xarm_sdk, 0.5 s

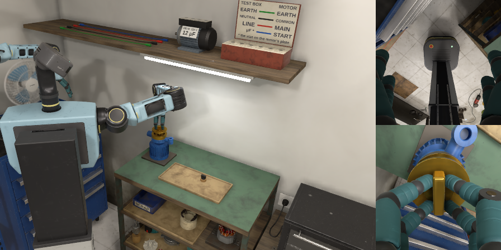R 450 -477 205, 0 0 -100, -97 25 0, 9, tips 19 -11 130, 19 13 131, -19 14 131, -19 -13 131. L 473 41 416, 0 0 -100, 0 -100 0, 112, tips 19 66 131, 19 -66 131, -19 -66 131, -19 66 131. Base. Camera -1115 -222 1038, 86 -23 -46, -24 -97 4
right.set_servo_cartesian([450.1, -476.8, 205.4, 179.8, 0.0, -104.7])
right.set_gripper_position(65)
right.move_thumb(19.2, -11.4, 130.4)
right.move_index(18.6, 13.3, 131.3)
right.move_middle(-18.6, 13.7, 131.4)
right.move_ring(-18.6, -13.1, 131.2)
left.set_servo_cartesian([473.0, 41.3, 416.2, 180.0, 0.0, 0.0])
left.set_gripper_position(850)
left.move_thumb(18.6, 66.1, 131.0)
left.move_index(18.6, -66.1, 131.0)
left.move_middle(-18.6, -66.1, 131.0)
left.move_ring(-18.6, 66.1, 131.0)
base.move(0.0, 0.0, 0.0)

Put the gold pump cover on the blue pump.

right.set_servo_cartesian([449.8, -475.3, 194.1, 180.0, -0.3, -104.7])
right.set_gripper_position(0)
right.move_thumb(18.5, 8.7, 120.2)
right.move_index(18.6, -17.6, 112.3)
right.move_middle(-18.6, -16.3, 113.4)
right.move_ring(-18.6, 18.4, 112.2)
left.set_servo_cartesian([472.9, 41.6, 416.2, 180.0, 0.0, 0.0])
base.move(-0.1, -0.1, 0.0)
